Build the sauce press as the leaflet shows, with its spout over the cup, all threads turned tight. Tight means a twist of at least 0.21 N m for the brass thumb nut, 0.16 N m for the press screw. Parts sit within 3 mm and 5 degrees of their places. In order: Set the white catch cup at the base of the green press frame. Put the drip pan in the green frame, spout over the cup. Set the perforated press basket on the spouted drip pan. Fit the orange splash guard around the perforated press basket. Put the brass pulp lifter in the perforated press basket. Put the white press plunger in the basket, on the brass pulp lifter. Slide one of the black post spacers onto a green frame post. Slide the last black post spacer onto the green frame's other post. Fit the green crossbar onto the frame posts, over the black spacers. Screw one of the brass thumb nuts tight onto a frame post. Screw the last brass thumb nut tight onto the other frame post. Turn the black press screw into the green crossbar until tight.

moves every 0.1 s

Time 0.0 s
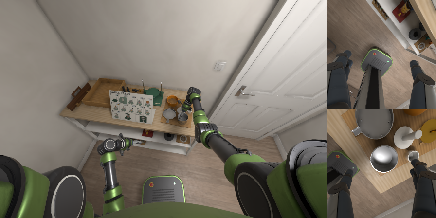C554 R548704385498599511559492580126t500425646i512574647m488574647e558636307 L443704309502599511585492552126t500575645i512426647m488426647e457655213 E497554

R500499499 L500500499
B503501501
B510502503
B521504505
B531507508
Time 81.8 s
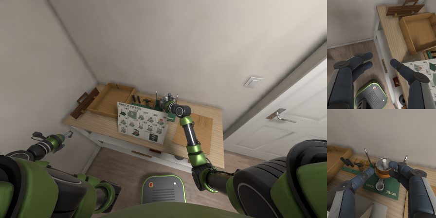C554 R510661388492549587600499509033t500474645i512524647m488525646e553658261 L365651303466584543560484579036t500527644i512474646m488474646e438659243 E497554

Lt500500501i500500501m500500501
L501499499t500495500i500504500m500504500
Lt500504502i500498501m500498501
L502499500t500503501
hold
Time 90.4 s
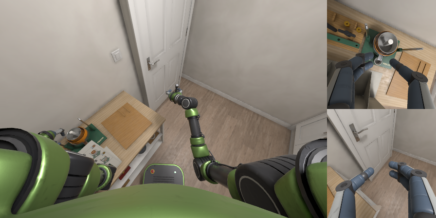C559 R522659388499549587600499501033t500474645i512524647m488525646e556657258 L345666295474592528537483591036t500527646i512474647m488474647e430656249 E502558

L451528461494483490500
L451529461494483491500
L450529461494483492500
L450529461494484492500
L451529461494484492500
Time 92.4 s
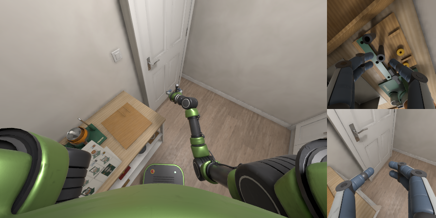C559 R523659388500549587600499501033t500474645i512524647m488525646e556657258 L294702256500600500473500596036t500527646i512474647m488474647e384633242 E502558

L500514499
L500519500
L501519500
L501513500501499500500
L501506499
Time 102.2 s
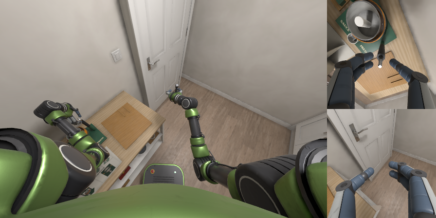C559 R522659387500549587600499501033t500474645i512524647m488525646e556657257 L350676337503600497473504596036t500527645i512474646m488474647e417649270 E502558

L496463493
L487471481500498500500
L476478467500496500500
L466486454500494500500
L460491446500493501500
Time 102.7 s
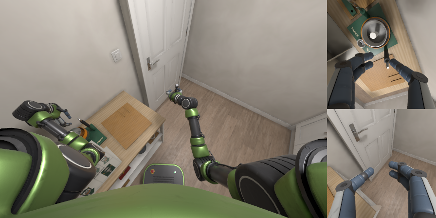C559 R522659387499549587600499501033t500474645i512524647m488525646e556657257 L342667326503600497469504595036t500527645i512474646m488474647e412647269 E502558

L458495442500493501500
L457497440500494501500
L457499439500494501500
L458502439501494501500
L459508439501493501500
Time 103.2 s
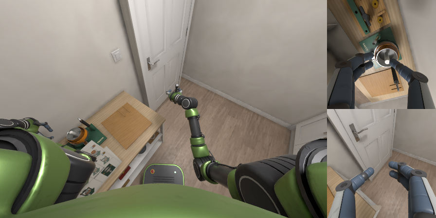C559 R523659387499549587600499501033t500474645i512524647m488525646e556657257 L324667302502600498461503592036t500527645i512474646m488474647e405646261 E502558

L460514440501494501500
L461520441500494501500
L463525442500494501500
L465530443500494501500
L465532444500494502500
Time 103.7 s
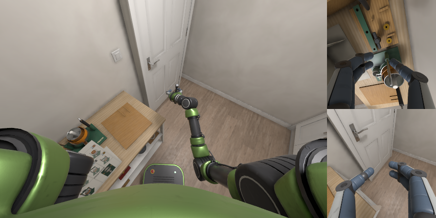C559 R523659388499549587600499501033t500474645i512524647m488525646e556657258 L308676279502600499453502588036t500527645i512474646m488474647e399644253 E502558

L465532444500495502500
L465531443500495501500
L464530443500494501500
L464530443501494501500
L466531446501494501500
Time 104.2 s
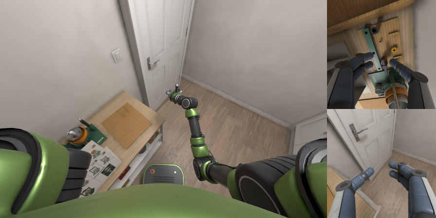C559 R523659388499549587600499501033t500474645i512524647m488525646e556657258 L293690256501600500446501584036t500527645i512474646m488474647e390638244 E502558

L469532451500494501500
L478532464
L487530477
L495521489500499501500
hold
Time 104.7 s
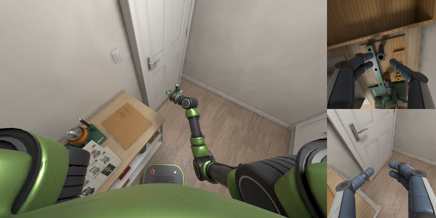C559 R523659388500549587600499501033t500474645i512524647m488525646e556657258 L285702245501600500442501582036t500527645i512474646m488474647e380628239 E502558

L501503498
hold
hold
hold
L501507499500500501500
L501514500
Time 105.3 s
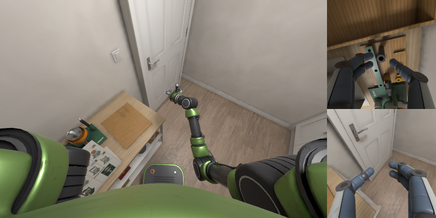C559 R523659388500549587600499501033t500474645i512524647m488525646e556657258 L285703245500600500442500581036t500527645i512474646m488474647e380628238 E502558

L501518500
L501518500
L501512500
L501506499
hold
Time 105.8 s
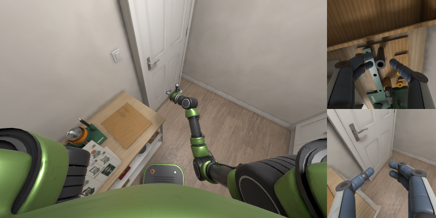C559 R523659388500549587600499501033t500474645i512524647m488525646e556657258 L285709245500600500442500582036t500527645i512474646m488474647e377625238 E502558

hold
hold
Lt500497500i500503500m500504500
Lt500496500i500504500m500505500
Lt500496500m500505500
Lt500496500i500504500m500505500
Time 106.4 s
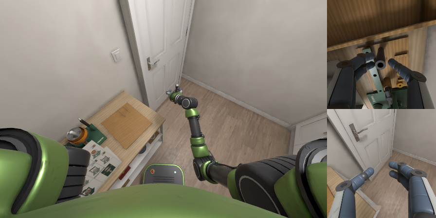C559 R523659388500549587600499501033t500474645i512524647m488525646e556657258 L285709245500600500442500581028t500523645i512477646m488479647e377625238 E502558

Lt500496500i500504500m500505500
Lt500496500i500504500m500505500
Lt500496500i500504500m500505500
Lt500496500i500504500m500505500
Lt500496500i500504500m500505500
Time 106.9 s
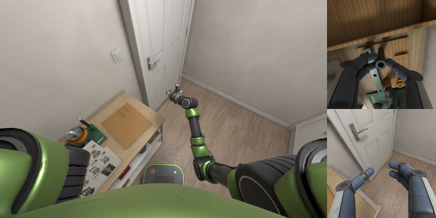C559 R523659388500549587600499501033t500474645i512524647m488525646e556657258 L285709245500600500442500581016t500517645i512483646m488485647e377625238 E502558

Lt500496501i500504501m500505500
Lt500501500i500504500m500500499
Li500505500m500500499
Li500506499
Lt500496499i500501500m500503500
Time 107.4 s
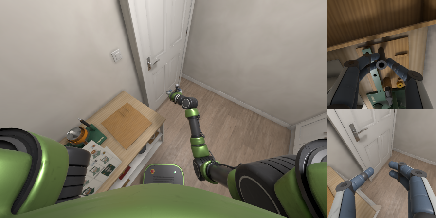C559 R523659388500549587600499501033t500474645i512524647m488525646e556657258 L285709245500600500442500581015t500519645i512488647m488486646e377625238 E502558

Lt500491498i500502499m500505499
hold
L501497499i500504498m500506498
L501487499t500493497i500506497m500507497
L501475500
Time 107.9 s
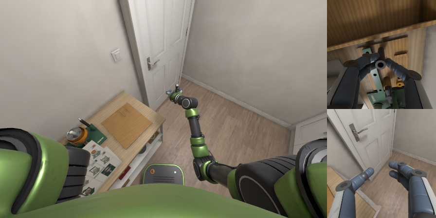C559 R523659388500549587600499501033t500474645i512524647m488525646e556657258 L285707245500600500442500581011t500515645i512487646m488487647e378625238 E502558

L501464501i500505498
L502457502
L503452505
L505451508500500501500
L505454515t500492497i500506498m500508497
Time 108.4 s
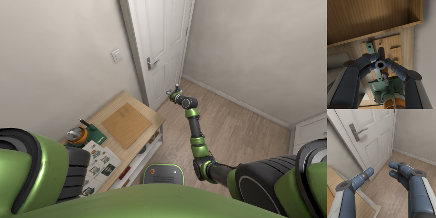C559 R523659388500549587600499501033t500474645i512524647m488525646e556657258 L286690247499600500442499582011t500515645i512487646m488487646e382631239 E502558

L504460522500501502500t500491497i500507498m500509497
L499470533500502503500t500490497
L496479543501504503500i500507497
L500479550501504503500t500492497i500506498m500508497
L507473554501504502500t500494498i500505498m500507497
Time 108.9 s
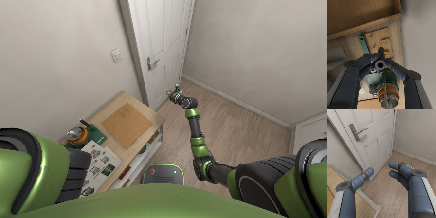C559 R523660388500549587600499501033t500474645i512524647m488525646e556657258 L285679263495600500445497584011t500515645i512487646m488487647e384632245 E502558

L518465552
L527459549
L535456544
L540456540500500499500
L544456537500499498500t500492497i500506498m500508497
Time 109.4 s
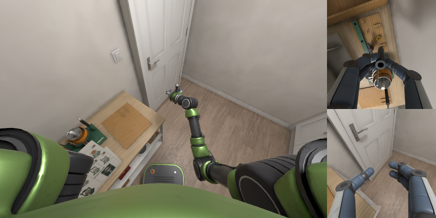C559 R523659388500549587600499501033t500474645i512524647m488525646e556657258 L297662282494600501447497584011t500515645i512487646m488487646e389636253 E502558

L546457534500498498500t500491497m500509497
L548458531500497497500t500490496i500507497
L549462528500497496500
L545471522500497496500
L539484517500497497500m500510496
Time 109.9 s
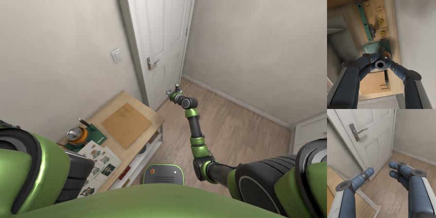C559 R523660387500549587600499501033t500474645i512524647m488525646e556657258 L315648294498600500443499582011t500515645i512487646m488487647e395640259 E502558

L527500510500498497500
L516512506t500493498i500506498m500509497
L508513502t500494498i500505498m500507497
hold
L502502499
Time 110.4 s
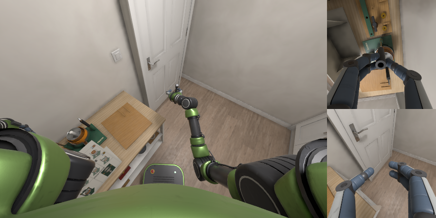C559 R523659387500549587600499501033t500474645i512524647m488525646e556657258 L321651297500600500442500582011t500515645i512487646m488487646e399643260 E502558

hold
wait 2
L501501498500499500500
L500503497
L501508497
L501512498
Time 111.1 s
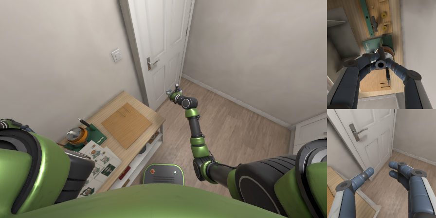C559 R523659387500549587600499501033t500474645i512524647m488525646e556657258 L321652297500600500442500581011t500515645i512487646m488487646e400643260 E502558

L501521498
L501531499500500501500
L501540499
L502547499
L501550499
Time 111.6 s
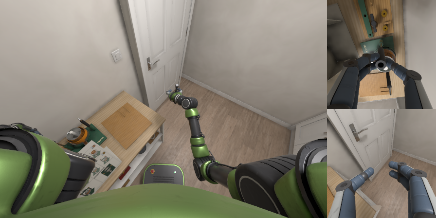C559 R523659387500549587600499501033t500474645i512524647m488525646e556657258 L321665297500600500442500581011t500515645i512487646m488487646e405647258 E502558

L501551498
L501546499
L502540498
L502531499
L501522499
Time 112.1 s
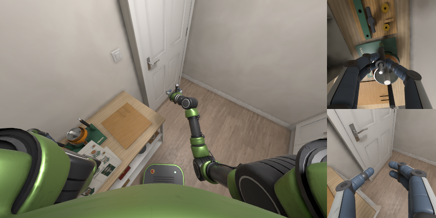C559 R523659387500549587600499501033t500474645i512524647m488525646e556657258 L321684296500600500442500581011t500515645i512487646m488487646e411650257 E502558

L501512499
hold
hold
hold
Lt500497499i500502500m500504499
Lt500499500i500501500m500501500
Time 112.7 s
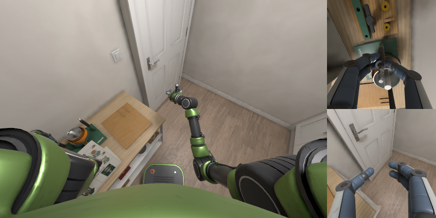C559 R522660388500549587600499501033t500474645i512524647m488525646e556657258 L321687296499600500442500581011t500516645i512487646m488487646e412650257 E502558

Lt500501500i500498500m500498500
Lt500503500i500497500m500497500
Lt500504500i500496500m500496500
Lt500508500i500491500m500491500
Lt500514500i500485500m500485500
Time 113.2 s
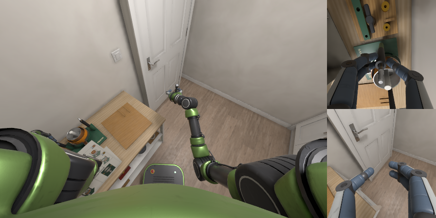C559 R523660387500549587600499501033t500474645i512524647m488525646e556657258 L321687296500600500442500581021t500520646i512483646m488482647e412650256 E502558

hold
Li500491500
hold
hold
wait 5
L501493499
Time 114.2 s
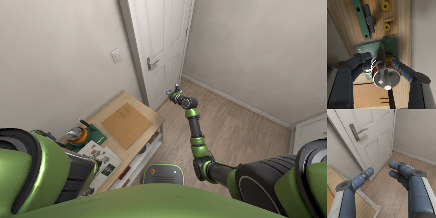C559 R523659387500549587600499501033t500474645i512524647m488525646e556657258 L321687296500600500442500581046t500532646i512469647m488469647e412650256 E502558

L501482499
L501470499
L501462499
L500455499
L500449500
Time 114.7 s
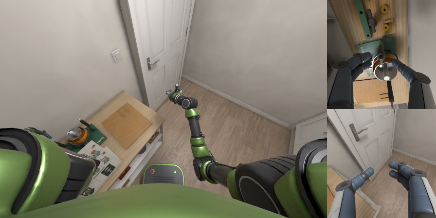C559 R523659387500549587600499501033t500474645i512524647m488525646e556657258 L321676297499600500442499581046t500532646i512469647m488469647e409649257 E502558

L501442499500500499500
L502435498500501498500
L504431493498501496500
L507431486496502494500
L509441477494503490500
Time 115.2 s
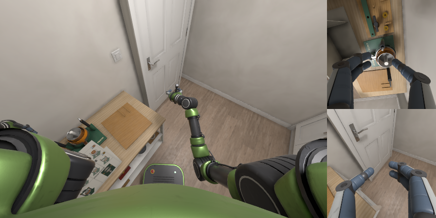C559 R523659387500549587600499501033t500474645i512524647m488525646e556657258 L321651295503600498443503582046t500532646i512469647m488469647e399643260 E502558

L508458468492504487500
L504482461492504484500
L498506455492504483500
L492529455494502485500
L488546460497500489500
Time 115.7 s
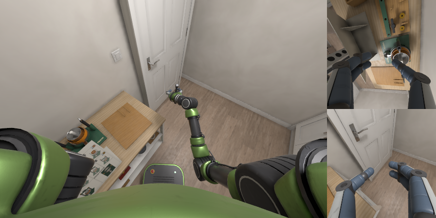C559 R523659387499549587600499501033t500474645i512524647m488525646e556657258 L322645280522597488449522583046t500532646i512469647m488469647e388636257 E502558

L483556467500496496500
L480561472502493501500
L477562473503491505500
L475561473503491507500
L474560469503492508500
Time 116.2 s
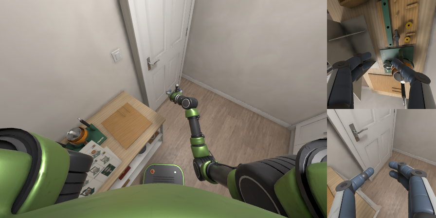C559 R523660388499549587600499501033t500474645i512524647m488525646e556657258 L314669268525597491443522579046t500532646i512469647m488469647e392639251 E502558

L474558465503493507500
L476556461504494506500
L479556459504495504500
L485557463505495503500
L493558472506496501500
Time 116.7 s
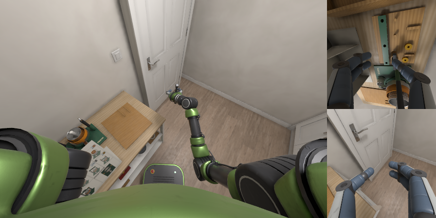C559 R523659388499549587600499501033t500474645i512524647m488525646e556657258 L304693254519598499435514575046t500532646i512469647m488469647e391639243 E502558

L502558486506497500500
L511558502506498499500
L514554511505499499500
L514546513504499499500
L510533510
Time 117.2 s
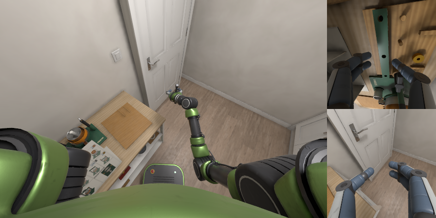C559 R523660388500549587600499501033t500474645i512524647m488525646e556657258 L307716254521598507433509574046t500532646i512469647m488469647e390638242 E502558

L506519505
hold
hold
hold
hold
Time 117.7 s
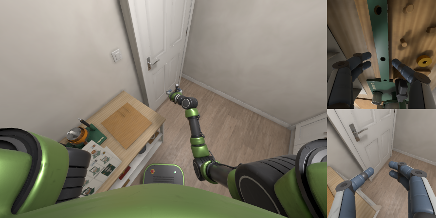C559 R523659388500549587600499501033t500474645i512524647m488525646e556657258 L308721255521597508433509574046t500532646i512469647m488469647e390638242 E502558

L501505500
L502512501501501500500
L502516502
L502516502
L501511502
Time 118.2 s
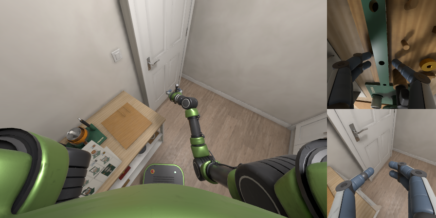C559 R523659388500549587600499501033t500474645i512524647m488525646e556657258 L308726256521597508433508574046t500532646i512469647m488469647e388636242 E502558

hold
hold
L502501499
hold
hold
Lt500496500i500505500m500505500
